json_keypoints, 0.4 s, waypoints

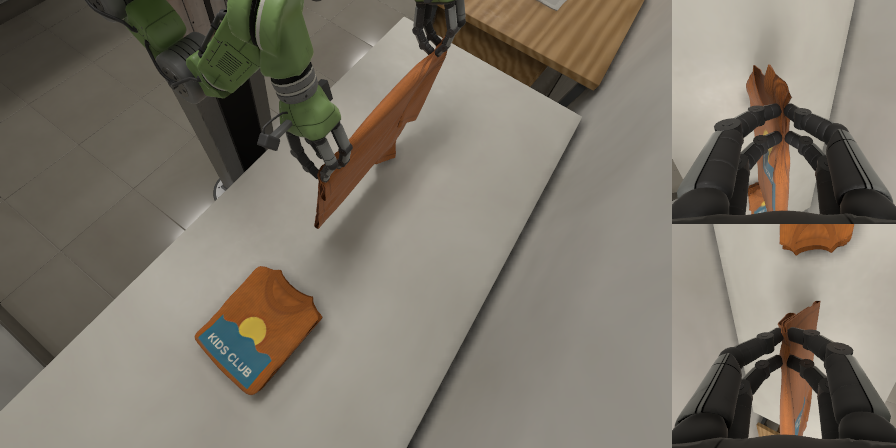R 442 -200 1146, 40 0 -92, -92 0 -40, 0, tips 18 -6 147, 18 10 147, -18 8 147, -18 -8 147. L 442 204 1145, 40 0 -92, 92 0 40, 1, tips 18 6 147, 18 -10 146, -18 -9 146, -18 8 147. Base. Camera 600 -449 1622, -16 34 -93, 80 60 8
{"right": {"points": [393.6, -200.2, 1256.0, 451.0, -199.9, 1150.1, 432.4, -200.0, 1142.0], "thumb": [18.3, -5.8, 146.7], "index": [18.4, 10.5, 146.6], "middle": [-18.4, 8.5, 146.8], "ring": [-18.4, -8.3, 147.2]}, "left": {"points": [394.0, 204.6, 1255.1, 451.4, 204.3, 1149.2, 432.5, 204.3, 1141.0], "thumb": [18.4, 6.2, 147.0], "index": [18.4, -10.4, 146.2], "middle": [-18.4, -8.8, 146.4], "ring": [-18.4, 8.1, 147.1]}, "base": [0.0, 0.0, 0.000]}

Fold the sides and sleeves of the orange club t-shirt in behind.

{"right": {"points": [403.4, -200.0, 1268.9, 465.1, -199.8, 1165.4, 447.1, -199.9, 1156.7], "thumb": [18.4, 21.4, 129.0], "index": [18.4, -28.0, 121.0], "middle": [-18.4, -30.1, 120.3], "ring": [-18.4, 31.4, 119.5]}, "left": {"points": [403.7, 205.3, 1268.2, 465.3, 205.0, 1164.7, 447.3, 205.0, 1156.0], "thumb": [18.4, -21.5, 129.2], "index": [18.4, 27.5, 121.7], "middle": [-18.4, 28.1, 121.4], "ring": [-18.4, -29.7, 120.3]}, "base": [0.1, 0.0, 0.000]}
